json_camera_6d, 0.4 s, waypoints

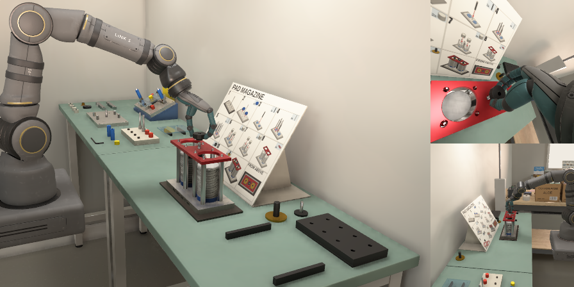R -40 -27 1143, -3 96 28, 95 12 -29, 28, tips 13 18 105, 20 59 106, 6 59 105. Base. Camera 1340, 3 -96 -29
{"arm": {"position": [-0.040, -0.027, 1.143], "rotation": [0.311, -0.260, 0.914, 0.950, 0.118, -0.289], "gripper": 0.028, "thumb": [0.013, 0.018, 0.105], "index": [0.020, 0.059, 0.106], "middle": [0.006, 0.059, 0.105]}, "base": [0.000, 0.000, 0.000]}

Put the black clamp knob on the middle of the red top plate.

{"arm": {"position": [-0.041, -0.014, 1.147], "rotation": [0.303, -0.269, 0.914, 0.953, 0.114, -0.282], "gripper": 0.013, "thumb": [0.014, 0.029, 0.103], "index": [0.019, 0.053, 0.104], "middle": [0.006, 0.053, 0.104]}, "base": [0.000, 0.000, 0.000]}
